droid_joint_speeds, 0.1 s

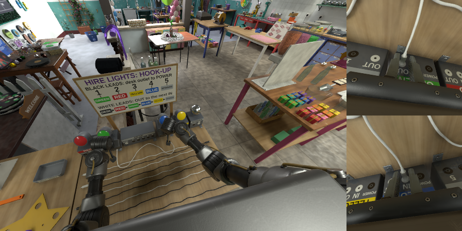R joints 26 0 -29 78 -28 -81 51, 578 -63 50, 34 4 -94, -10 99 0, 21. L joints 10 3 2 96 -10 -86 15, 541 281 50, 34 4 -94, -11 99 0, 21. Torso joints 934. Base. Camera 126 -16 768, 65 -14 -75, -21 -98 0

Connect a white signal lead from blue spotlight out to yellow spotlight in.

[-0.08, -0.02, 0.09, 0.20, -0.07, -0.16, -0.02, 0.81, -0.04, -0.03, 0.04, 0.16, -0.02, -0.11, -0.02, 0.81, 0.000, 0.000, 0.000, 0.00]
